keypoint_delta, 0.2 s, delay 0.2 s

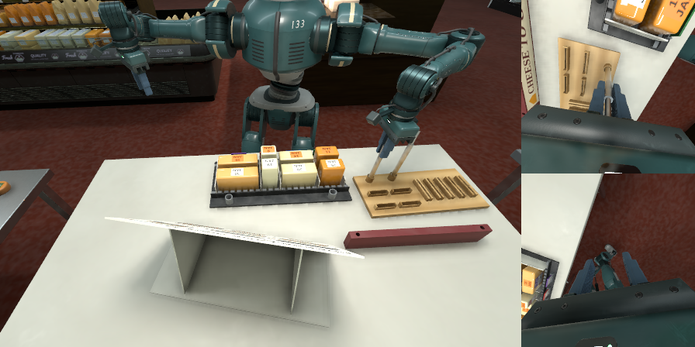R -399 364 747, 1 100 0, -67 1 75, 49. L 347 453 510, 0 100 1, -9 -1 100, 13. Base. Camera 595, -1 73 69, 100 2 0

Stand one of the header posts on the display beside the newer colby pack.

R500500500 L494460494502500488500500514 B500500500
